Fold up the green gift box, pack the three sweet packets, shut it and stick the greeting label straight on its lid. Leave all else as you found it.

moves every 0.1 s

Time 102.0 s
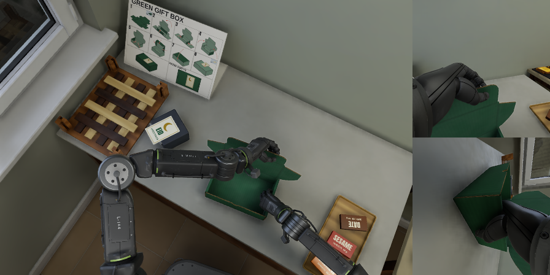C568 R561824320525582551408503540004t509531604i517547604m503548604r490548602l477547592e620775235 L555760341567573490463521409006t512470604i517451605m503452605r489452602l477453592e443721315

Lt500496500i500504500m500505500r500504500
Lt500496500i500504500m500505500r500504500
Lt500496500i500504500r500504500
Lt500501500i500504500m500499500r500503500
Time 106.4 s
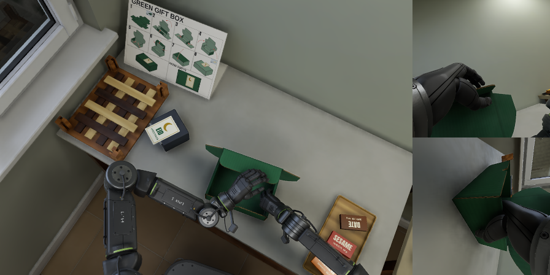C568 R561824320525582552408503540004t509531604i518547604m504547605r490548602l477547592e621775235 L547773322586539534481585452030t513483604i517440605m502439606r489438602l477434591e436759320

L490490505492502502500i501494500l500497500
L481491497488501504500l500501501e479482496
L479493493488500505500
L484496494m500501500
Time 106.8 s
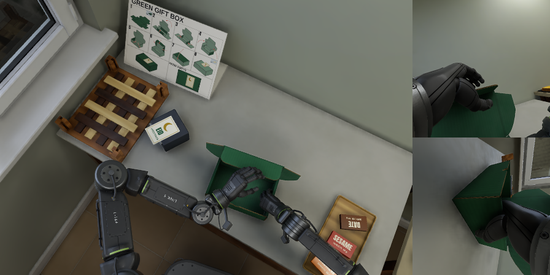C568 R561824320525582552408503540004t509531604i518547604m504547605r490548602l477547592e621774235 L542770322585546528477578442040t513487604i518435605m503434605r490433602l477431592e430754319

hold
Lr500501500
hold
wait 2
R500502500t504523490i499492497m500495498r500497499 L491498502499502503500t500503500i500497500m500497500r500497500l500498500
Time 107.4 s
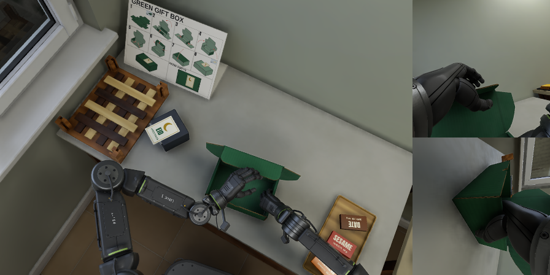C568 R561824320525582552408503540004t509531604i518547604m504547605r490548602l477547592e621774235 L541770321584547527476577441040t513487604i518435605m503435605r490434602l477432592e429752319

R500500500t501508497i500497499m500498499r500499500l500499500 L481497506498504507500t500508500i500492500m500491500r500492500l500495500
Rt500499500i500501500m500501500r500501500l500501500 L467495510496507512500t500513500i500487500m500486500r500487500l499488498e454474481
Rt500499500i500501500m500501500r500501500l500502500 L456494514495510516500t500516500i500484500m500484500r500485500l499486496e443466471
Rt500499500i500502500m500502500r500502500 L447493517495510518500t500513500i500490500m500488500r500490500e439465463
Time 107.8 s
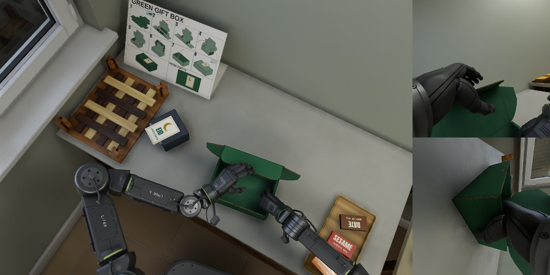C568 R561824321525582552408503540007t509528604i518548604m503548605r490549602l477548592e621775235 L532769324580557520464571440066t512500604i518421606m503421606r490421602l476420590e417746314

R500499499t500499500i500503500m500503500r500503500l500503500 L442493521496510518500i500495500r500493500e440467457
R500495498t501495500i500506500m500506500r500506500l500506500 L440496525499507516500i500498500e447474456
R500490496t502496500i500504500m500503500r500504500l500506500 L440500528501505514500l500498499e456480458
R498481491500499500500t502493500i500508500m500507500r500508500l500508500 L440503530504502511500e464486461
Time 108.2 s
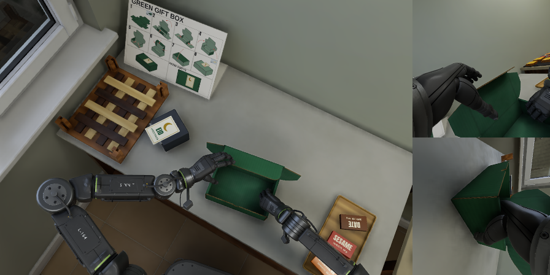C568 R561823320525582552408503540016t510524604i518553604m503553605r489554602l477554592e621774235 L513769332569572512446561442080t512507604i518415605m503414606r490414602l477416588e398737300

R495474485t502489501i500513501m500511501r500509500l500511500 L441505530506500509500
R497466479500498500500t502485501i500517501m500516501r500514500l499516500 L444506528507497506500
R500460474t501483500i500518500m500517500r500517500l500518499 L447507525507493504500
R514464478499500501500t501487500i500511500m500513500 L448508522507490502500
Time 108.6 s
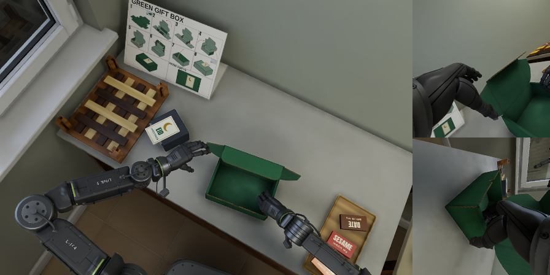C568 R561813314524582552408503539048t512509605i518571605m503569606r489569602l477572592e623769231 L494771341563576518442561445080t512507604i518415605m503414606r490414602l477415587e388736288

R534476489498502503500r500508500 L446510520508485500500
R553489501496507505500 L445511518509482498500
R563497512494512507500 L444512516509480497500
R563499518493516509500 L445511515510480496500e483550459
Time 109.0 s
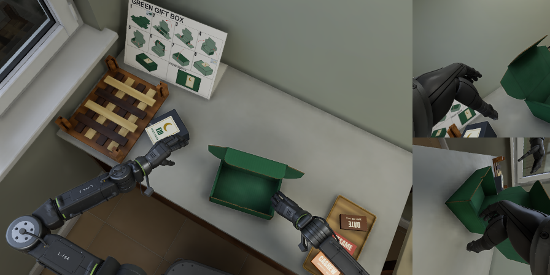C568 R574807313523585547410500544062t513502605i518577605m503577606r489577602l477578591e626763222 L476774348559572536454567442080t512507604i518415605m503414606r490414602l477415587e380751276

R557498520492519510500 L445511515510479495500e488542460
R550497521492520510500 L450510513509481495500e492532465
R545495521492520510500 L459507510507484496500
R542494521491521511500 L472505507505489497500
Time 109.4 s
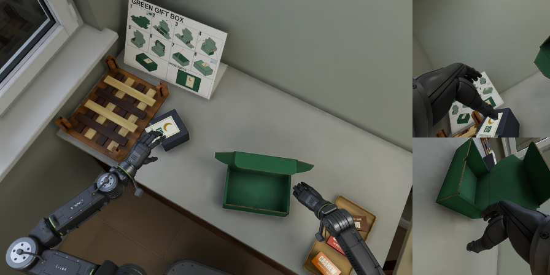C568 R591807320522591534422495562062t513502605i518576605m503577606r489577602l477578591e626762222 L460777353553564555470575441080t512507604i518415605m503414606r490414602l477415587e376764263

R541494521491521511500
R541494521491521511500
R541493521492521510500
R541492521492520510500
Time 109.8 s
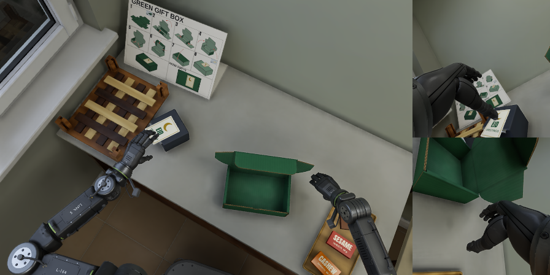C568 R605805327516597520439494579062t513502605i518576605m503577606r489577602l477578591e625762228 L456778355551562559475577441080t512507604i518415605m503414606r490414602l477415587e376767261

R542492521492520510500
R543492521491520511500
R544491522491521511500e491495531
R540491520492519509500e490494531
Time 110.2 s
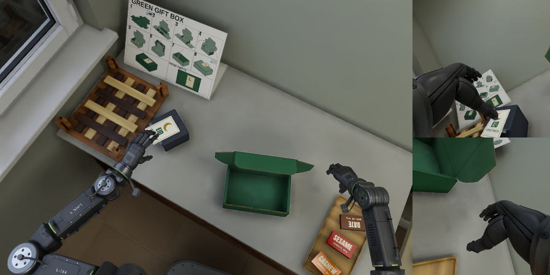C568 R618803334506600507459496591062t513502605i518576605m503577606r489577602l477578591e623762236 L456778355551562559474577441080t512507604i518415605m503414606r490414602l477415587e376767261

R532493516494516507500e491494527 L499499499
R522495511496511505500
hold
hold
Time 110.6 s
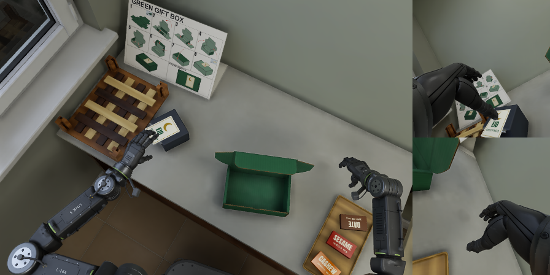C568 R627801338499600500473500596062t513502605i518576605m503577606r489577602l477578591e621760244 L456778355551562559474577441080t512507604i518415605m503414606r490414602l477415587e376767261

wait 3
R500499499
hold
R501498499 L499498498
hold
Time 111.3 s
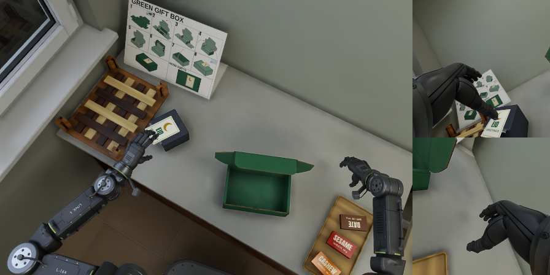C568 R627801338500600500473500596062t513502605i518576605m503577606r489577602l477578591e620760244 L456778355551562559474577441080t512507604i518415605m503414606r490414602l477415587e376767261

hold
hold
hold
B500502496
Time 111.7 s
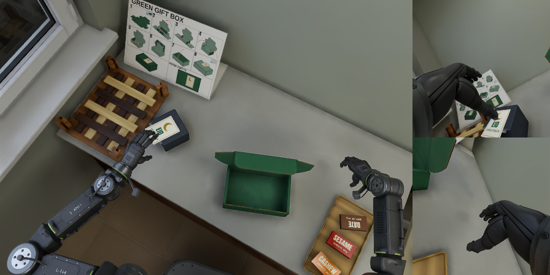C568 R627801338500600500473500596062t513502605i518576605m503577606r489577602l477578591e620760244 L456777355551562559474577441080t512507604i518415605m503414606r490414602l477415587e376767261

B501509483
B503519466
B505527450
B506533439
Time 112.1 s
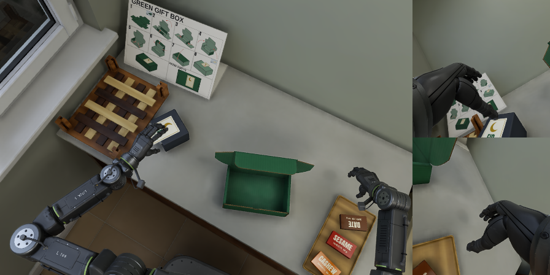C568 R633801326500600500484500599062t513502605i518576605m503577606r489577602l477578591e617760236 L465777362557562553468577444080t512507604i518415605m503414606r490414602l477415587e375767274

B506536434
B506536434
B506532440
B505526450
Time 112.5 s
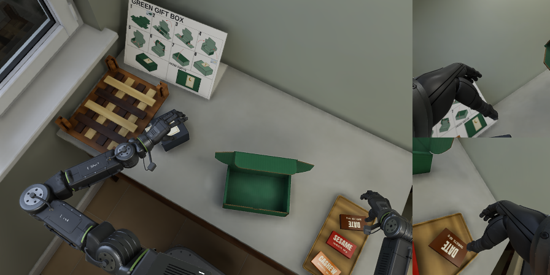C568 R639801306500600500503500600062t513502605i518576605m503577606r489577602l477578591e606760220 L480778373566562541458577451080t512507604i518415605m503414606r490414602l477415587e376767304

B503518466
B501509483
hold
hold
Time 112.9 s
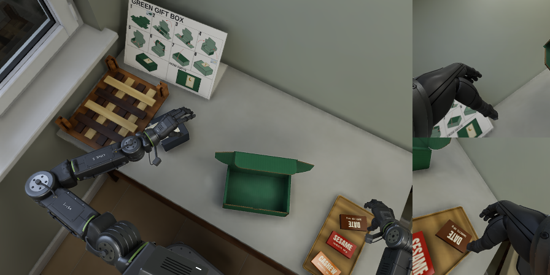C568 R640801301500600500508500600062t513502605i518576605m503577606r489577602l477578591e601760214 L484777375568562538456577453080t512507604i518415605m503414606r490414602l477415587e377767313

hold
hold
hold
hold
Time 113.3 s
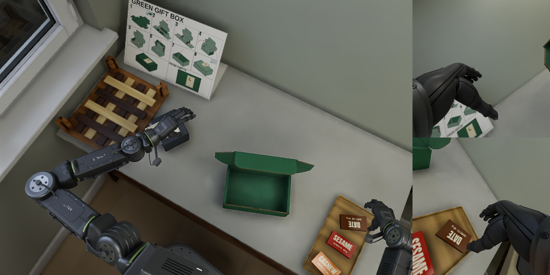C568 R640801301500600500508500600062t513502605i518576605m503577606r489577602l477578591e602760215 L484778375568562538456577453080t512507604i518415605m503414606r490414602l477415587e377767313

hold
R496511498
R492525498
R489541497500501500500
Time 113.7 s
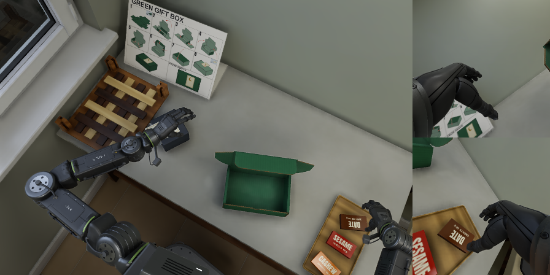C568 R639805301500600500508500600062t513502605i518576605m503577606r489577602l477578591e601761214 L484777375568562538456577453080t512507604i518415605m503414606r490414602l477415587e377767313

R488551497
R491550497
R495542498
R498529498
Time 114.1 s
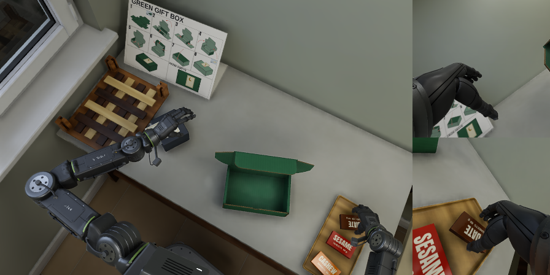C568 R636821300500600500508500600062t513502605i518576605m503577606r489577602l477578591e600768212 L484777375568562538456577453080t512507604i518415605m503414606r490414602l477415587e377767313

R499519499t500501500i500498500m500497500r500498500l500498501
R499510499t500503500i500495500m500495500r500496500l500495501
R499505499r500496500
R499502499t500503500i500495500m500495500r500495500l500495500
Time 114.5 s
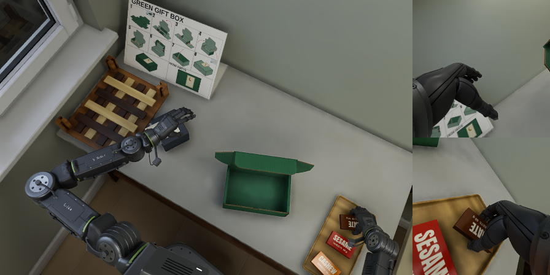C568 R636825300500600500508500600055t513504605i518572605m503572606r489573602l477573592e600770213 L484777375568562538456577453080t512507604i518415605m503414606r490414602l477415587e377767313

Rt500503500i500495500m500495500r500495500l499495500
Rt500503500i500495500m500495500r500495500l499495500
Rt500503500i500495500m500494500r500495500l500495500
Rt500501500i500499500m500499500r500494500
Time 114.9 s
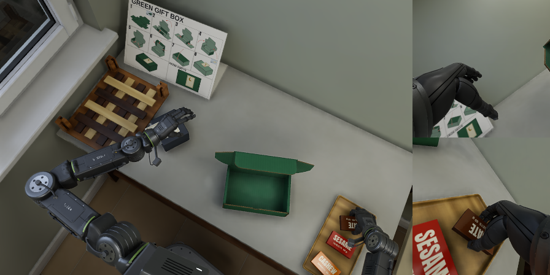C568 R636825300500600500508500600050t513505605i518567606m503567606r489567602l477566592e600770213 L484777375568562538456577453080t512507604i518415605m503414606r490414602l477415587e377767313

Rt500508500i500497500m500499499
Rt500516499i500495499m500499499r500499500
Rt500517499i500494499m500497499r500499499
Rt500517498i500492499m500495499r500498499l500499500
Rm500494499l500498500
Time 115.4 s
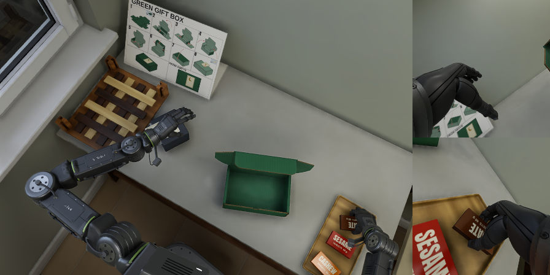C568 R636825300500600500508500600048t513507605i518567605m503568605r489567602l477565592e600770213 L484777375568562538456577453080t512507604i518415605m503414606r490414602l477415587e377767313

R500494500
R500485499t499515499
R498470500e503485497
R494452500
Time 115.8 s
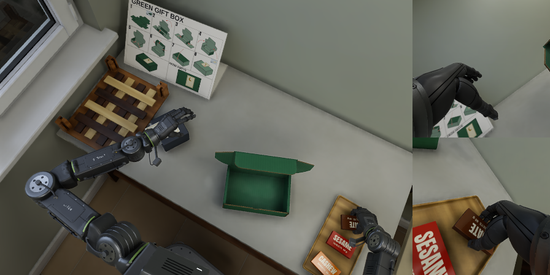C568 R636822300500600500509500600047t513507605i518567605m503567605r489567602l477563592e600768212 L484777375568562538456577453080t512507604i518415605m503414606r490414602l477415587e377767313

R483443503
R469444507500501500500
R454456512
R442473516
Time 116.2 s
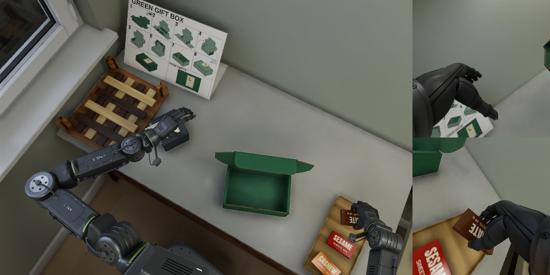C568 R628804302500600500509500600048t513507605i518567605m503567605r489567602l477563592e602761209 L484777374568562538456577453080t512507604i518415605m503414606r490414602l477415587e377767313

R434486518500501500500
R431494520500501500500e501495509
R430497520
R429499521500501501500
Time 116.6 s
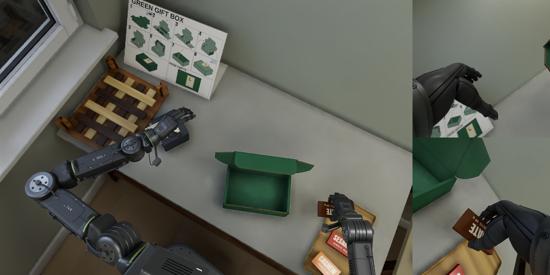C568 R607801308501600500510500599048t513507605i518567605m503567605r489567602l477563592e602760211 L484778375568562538456577453080t512507604i518415605m503414606r490414602l477415587e377767313

R429499520
R429499520
R430499520
R430499520500501501500
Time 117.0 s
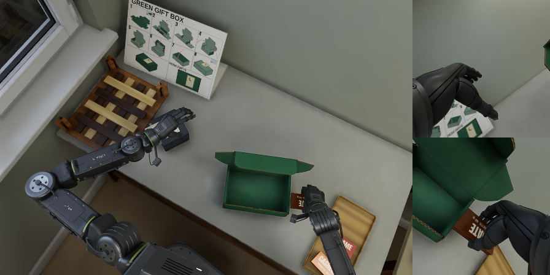C568 R584800315500600500511500599048t513507605i518567605m503567605r489567602l477563592e601760219 L484778375568562538456577453080t512507604i518415605m503414606r490414602l477415587e377767313

R430499521
R430500521e487504548
R433507520e484505548
R438518519501501500500
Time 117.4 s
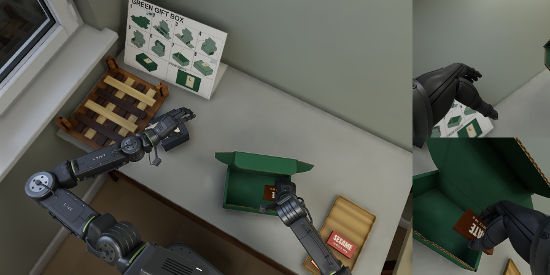C568 R561801322500600500512500599047t513507605i518567605m503567605r489567602l477563592e597762234 L484777375568562538456577453080t512507604i518415605m503414606r490414602l477415587e377767313

R451535517
R469551513
R485555509
R495548505
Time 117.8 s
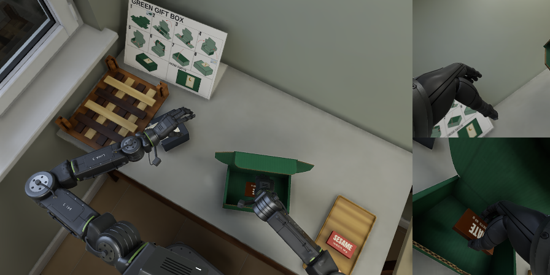C568 R548815327500600500513500599048t513507605i518567605m503567605r489567602l477563592e592770244 L484778375568562538456577453080t512507604i518415605m503414606r490414602l477415587e377767313

R499535502
R500522500e497509501
R500512499
hold
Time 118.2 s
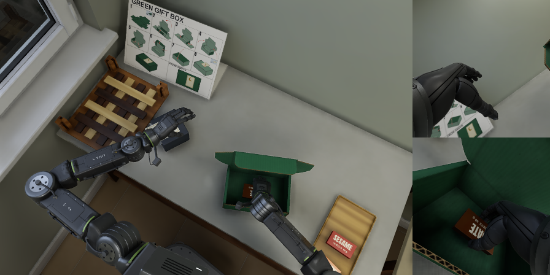C568 R548824328500600500513500599048t513507605i518567605m503567605r489567602l477563592e590775244 L484778375568562538456577453080t512507604i518415605m503414606r490414602l477415587e377767313

hold
hold
hold
R500500499t499508500i500496500m500497500r500499500
R500501499t501500500i500499500m500499500r500499500
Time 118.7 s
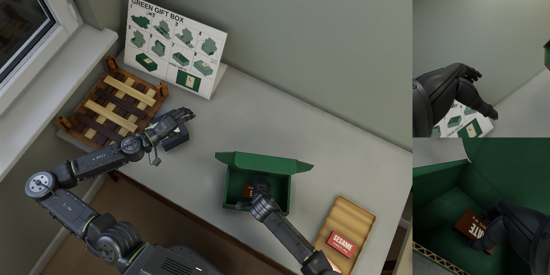C568 R548825328500600500513500599048t513506605i518567605m503567605r489567602l477563592e590775244 L484778375568562538456577453080t512507604i518415605m503414606r490414602l477415587e377767313

Rt500499500i500501500m500501500r500501500l500501500
Rt500499500i500502500m500502500r500502500l500502500
Rt500499500i500503500m500503500r500503500l500503500
Rt500498500i500503500m500503500r500504500l500504500
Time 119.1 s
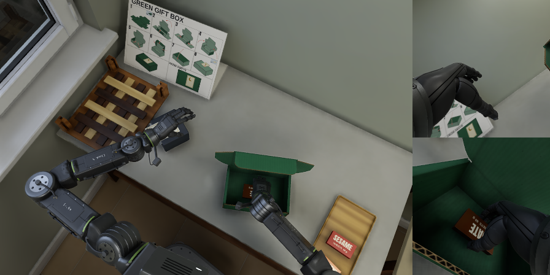C568 R548825328500600500513500599053t513504605i518570605m503569605r489569602l477566592e590775244 L484778375568562538456577453080t512507604i518415605m503414606r490414602l477415587e377767313

Rt500495500i500508500m500508500r500509500l500508500
R500497498t500497500l500510499
R501487496500502500500t500499500
R502473493500503500500
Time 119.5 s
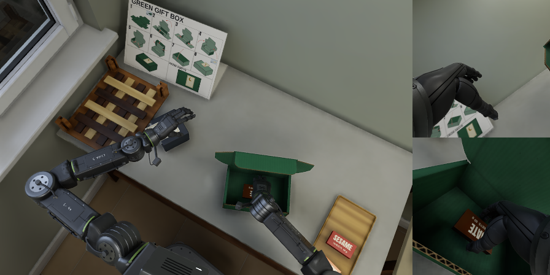C568 R548824328500600500513500599063t513501605i518577605m503576605r489577602l477575591e590774244 L484778375568562538456577453080t512507604i518415605m503414606r490414602l477415587e377767313

R505455488500506500500e509475496
R509443482500508500500e513458493
R521443475500509500500e517447483
R534452468500510500500e519446470
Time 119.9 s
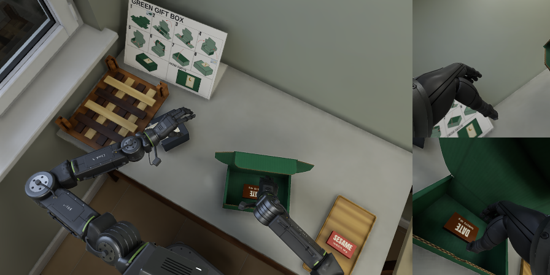C568 R552807322500600501522499598063t513501605i518577605m503577605r489578602l477576591e594764241 L484778375568562538456577453080t512507604i518415605m503414606r490414602l477415587e377767313

R549468464499511500500e520457455
R558482461499511500500e518473445
R563492460499510500500e514487441
R564498460500509500500e510495440
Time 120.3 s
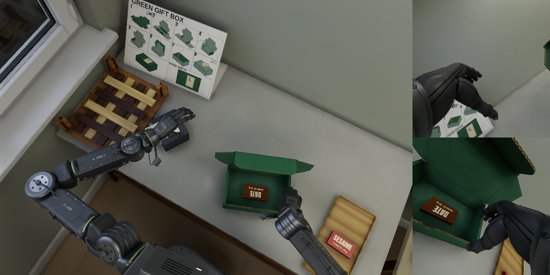C568 R570801311500600500533500594063t513501605i518577605m503577605r489578602l477576591e600753225 L484777375568562538456577453080t512507604i518415605m503414606r490414602l477415587e377767313

R565499461500509500500e506501441
R565500461500509500500
R565500461500509500500
R564500460500509500500
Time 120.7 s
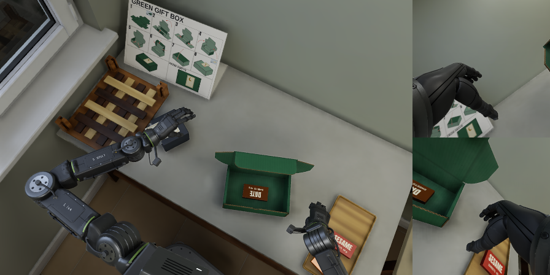C568 R592801299500600501543500590063t513501605i518577605m503577605r489578602l477576591e602753206 L484777375568562538456577453080t512507604i518415605m503414606r490414602l477415587e377767313

R564500460500509500500
R564500461499510500500
R565500461499510499500
R563500462500509499500
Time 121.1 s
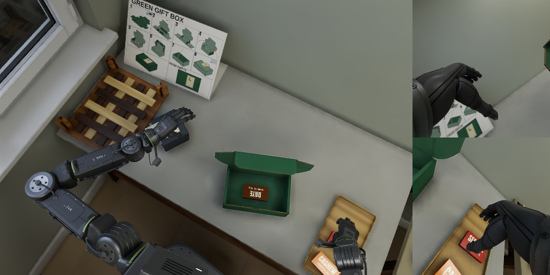C568 R613801286499600500552500585063t513501605i518577605m503577605r489578602l477576591e600754192 L484777375568562538456577453080t512507604i518415605m503414606r490414602l477415587e377767313

R553500467500508499500
R540500475500506499500
R524500485
hold
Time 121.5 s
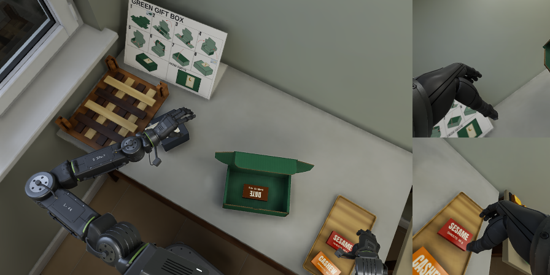C568 R626801279500600500557500582063t513501605i518577605m503577605r489578602l477576591e598754186 L484777374568562538456577453080t512507604i518415605m503414606r490414602l477415587e377767313

R504499497500501500500
hold
hold
hold
R495511502
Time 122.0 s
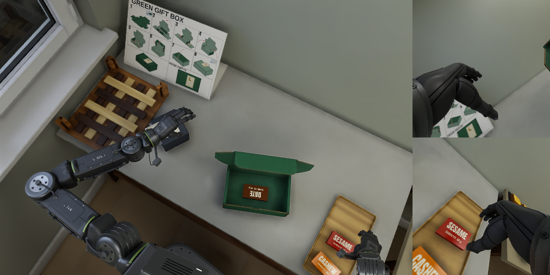C568 R626801278500600500558500582063t513501605i518577605m503577605r489578602l477576591e598754185 L484777374568562538456577453080t512507604i518415605m503414606r490414602l477415587e377767313

R492524504e502502505
R489541506
R489550507
R491550505
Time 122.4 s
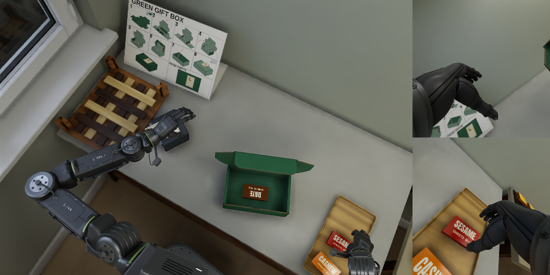C568 R624809280500600500558500582063t513501605i518577605m503577605r489578602l477576591e599755187 L484777375568562538456577453080t512507604i518415605m503414606r490414602l477415587e378767313

R494542502
R497529500
R499518499t500502500i500498500m500497500r500497500l499495501
R500510499t500504500i500495500m500495500r500495500l499492501
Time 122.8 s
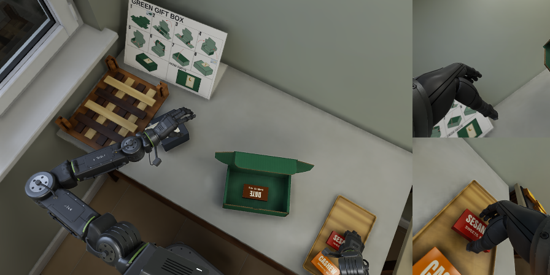C568 R623823281500600500558500582062t513501605i518577605m503576605r489577602l477575591e599759190 L484777375568562538456577453080t512507604i518415605m503414606r490414602l477415587e377767313

R500505500t500504500r500495500
Rt499504500i500495500m500495500r500495500l500495500
R499501499t499504500i500495500m500495500r500495500l500495500
Rt500504500i500495500m500495500r500495500l500495500
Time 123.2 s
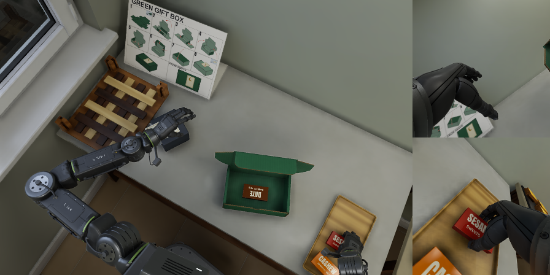C568 R623825281500600500558500582053t513506605i518571605m503571605r489571602l477567592e599759190 L484777375568562538456577453080t512507604i518415605m503414606r490414602l477415587e377767313

Rt500501500i500495500m500495500r500495500l500495500
Rt500503500i500499500m500499500r500495500l500501500
Rt500510500i500497500r500499500
Rt500517498i500495499m500498499r501499500
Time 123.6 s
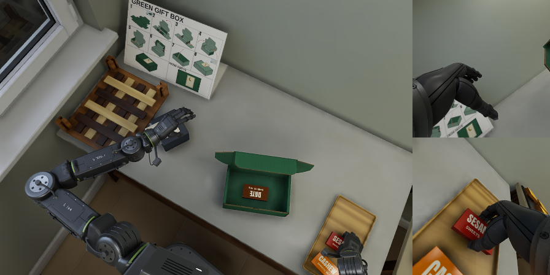C568 R622825281500600500558500582050t513506605i518568605m503568606r489567602l477565592e599759190 L484777375568562538456577453080t512507604i518415605m503414606r490414602l477415587e377767313

Rt500517498i499494499
Rt500517498i499491499m501494499l500498500
hold
R500495500
